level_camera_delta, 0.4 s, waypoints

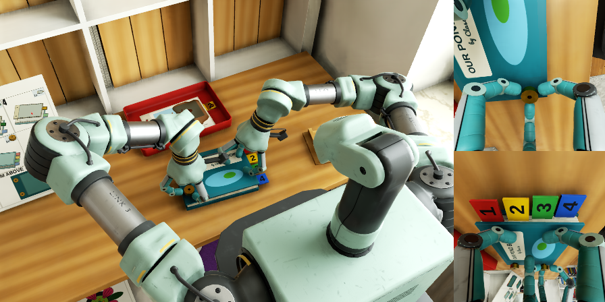R 27 937 718, -39 91 -13, -15 -19 -97, 45, tips 0 -31 133, 27 15 133, -26 15 133. L -94 939 628, 0 100 0, 68 0 -73, 31, tips 0 24 131, 20 -12 132, -21 -11 132. Base. Camera 977, 0 78 63, 100 0 0

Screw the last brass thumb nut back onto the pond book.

R501505499499500500505t500499501i506500503m500500500 L500500500500384500503t500501501i502499501m499499501 B500500500
